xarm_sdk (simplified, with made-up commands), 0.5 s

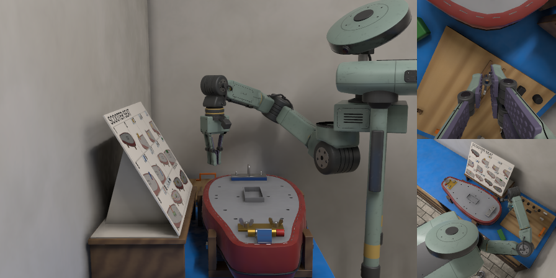R 606 98 160, 0 0 -100, 61 79 0, 11. Base. Camera 62 1453 451, 38 -91 -15, -92 -38 -2
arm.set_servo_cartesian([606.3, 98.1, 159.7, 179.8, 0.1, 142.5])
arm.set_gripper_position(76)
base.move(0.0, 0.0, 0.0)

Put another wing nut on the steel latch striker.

arm.set_servo_cartesian([524.0, 164.7, 178.1, 179.9, 0.0, 163.6])
arm.set_gripper_position(0)
base.move(-0.1, 0.2, 0.0)
